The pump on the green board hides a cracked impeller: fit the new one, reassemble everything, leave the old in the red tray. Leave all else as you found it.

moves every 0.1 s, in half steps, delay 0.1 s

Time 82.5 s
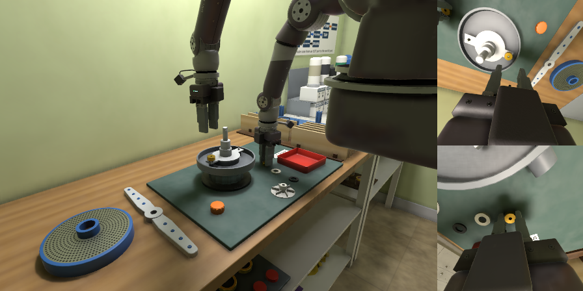C521 R541598449500600500455500589023e561477430 L491556418500600499437499423036e514450375

L506582500
L501558499
L501528499
L501510499
hold
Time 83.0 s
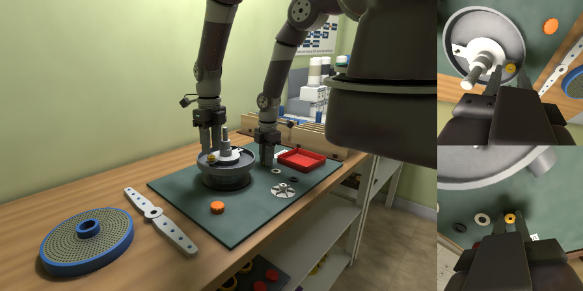C521 R541598449500600500455500589023e561477430 L492569419500600500435500424036e512459379

hold
hold
hold
L499498499
L499500499
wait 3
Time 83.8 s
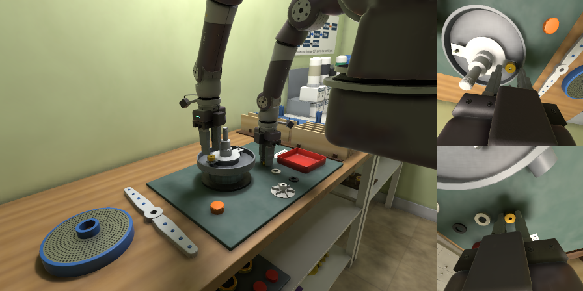C521 R541598449500600500455500589023e561477430 L491570419500600500435500424036e512460379

L500508497501500499500
R500500500 L500520497503500497500
L503524497504500496500
L501520499
L501512499
R500500497500500500513 L501506499500500500479
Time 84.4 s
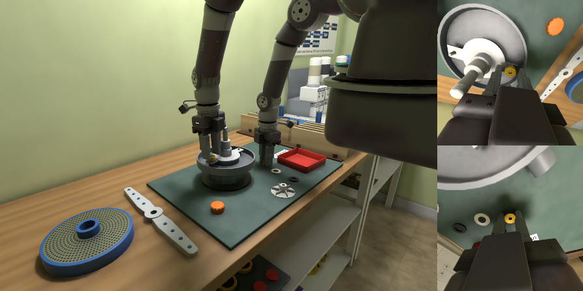C521 R541598449500600500455500589023e561476430 L491575419503600502435503424036e510463379

hold
hold
hold
hold
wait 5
L501496499500454500500
